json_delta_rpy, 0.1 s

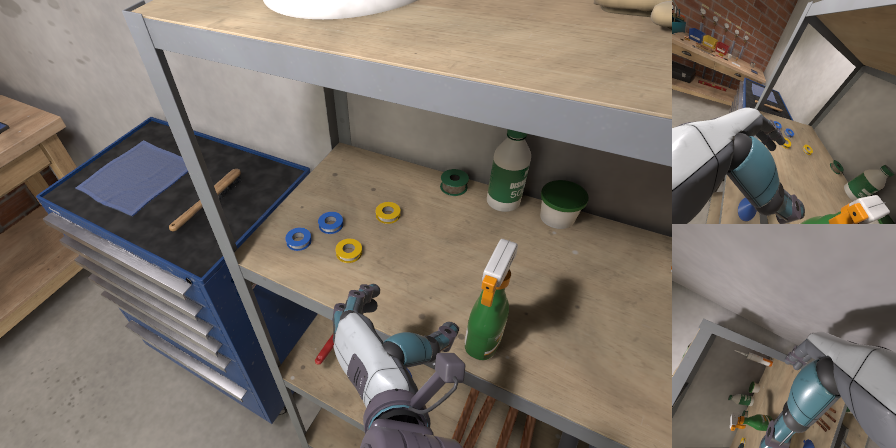R 661 0 295, 1 99 -13, 94 -5 -33, 119, tips 21 -14 152, 30 130 154, 6 130 155. L 567 492 174, 66 58 -48, 68 -73 5, 96, tips 22 0 153, 30 -116 155, 6 -116 154. Camera 446 154 717, 9 70 -71, 97 -23 -10

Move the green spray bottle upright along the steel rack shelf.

{"left": {"position": {"x": 9.1, "y": -2.7, "z": -13.8}, "rotation": {"roll": -0.4, "pitch": 2.0, "yaw": -0.3}}}
